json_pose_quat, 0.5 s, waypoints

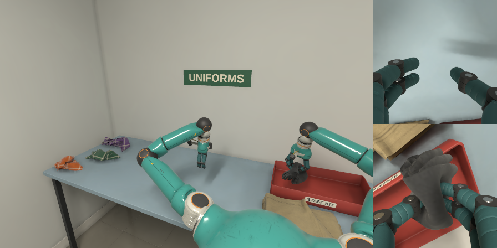R 583 -89 190, 24 10 -97, 44 88 20, 10, tips 0 -16 145, 12 12 146, -12 11 147. L 449 345 201, 23 10 -97, 96 12 25, 40, tips 0 29 146, 12 -28 147, -12 -28 147. Base. Camera -449 -4 735, 85 42 -32, 44 -90 -3
{"right": {"position": [0.583, -0.089, 0.190], "rotation": [0.106, 0.235, 0.963, 0.077], "gripper": 0.010, "thumb": [0.000, -0.016, 0.145], "index": [0.012, 0.012, 0.146], "middle": [-0.012, 0.011, 0.147]}, "left": {"position": [0.449, 0.345, 0.201], "rotation": [0.054, 0.655, 0.745, 0.117], "gripper": 0.040, "thumb": [0.000, 0.029, 0.146], "index": [0.012, -0.028, 0.147], "middle": [-0.012, -0.028, 0.147]}, "base": [0.000, 0.000, 0.000]}

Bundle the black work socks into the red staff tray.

{"right": {"position": [0.687, -0.237, 0.186], "rotation": [0.161, 0.500, 0.841, 0.129], "gripper": 0.000, "thumb": [0.000, 0.001, 0.137], "index": [0.012, 0.001, 0.141], "middle": [-0.012, -0.003, 0.140]}, "left": {"middle": [-0.012, -0.029, 0.147]}}
